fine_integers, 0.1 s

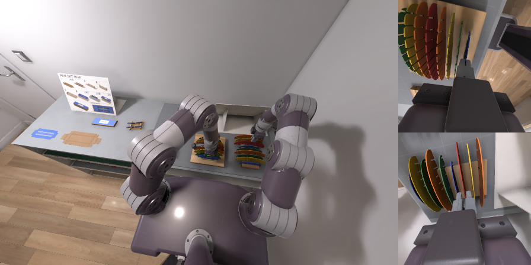R 501 -283 113, -1 0 -100, 100 0 -1, 10. L 348 -2 104, 0 1 -100, -100 1 0, 1. Base. Camera 13 7 872, 54 8 -84, 15 -99 0
50124,-28330,11312,-22146,-22137,73,1000,34842,-171,10387,-22040,22345,126,108,0,0,0

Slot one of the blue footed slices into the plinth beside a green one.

50120,-28280,11322,-22147,-22138,87,1000,34861,-268,9559,-22080,22381,28,20,0,-24,-1
